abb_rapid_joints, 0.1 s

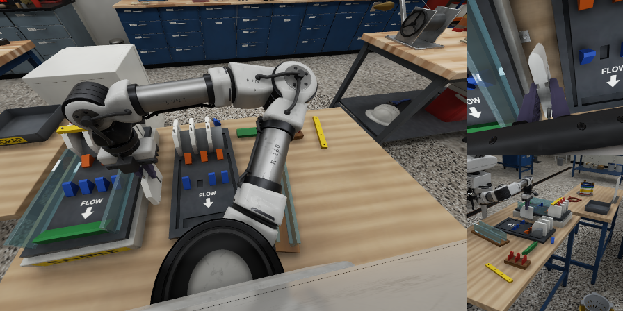R joints 38 110 -72 131 -64 89 95, 520 185 126, 0 1 -100, 2 -100 -1, 16. Torso joints 523. Base. Head -10 52. Camera 245 -14 508, 61 -11 -78, -18 -98 0
MoveAbsJ [37.8,109.8,-72.4,130.9,-64.0,89.0,94.8], vmax, fine, tool0;
g_MoveTo 15.7;
Set_torso [523.3];
Set_base [0.0,0.0,0.0];
Set_head [-10.4,51.5];

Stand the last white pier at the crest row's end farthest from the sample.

MoveAbsJ [38.7,111.9,-65.9,126.5,-58.4,94.1,92.7], vmax, fine, tool0;
g_MoveTo 0.0;
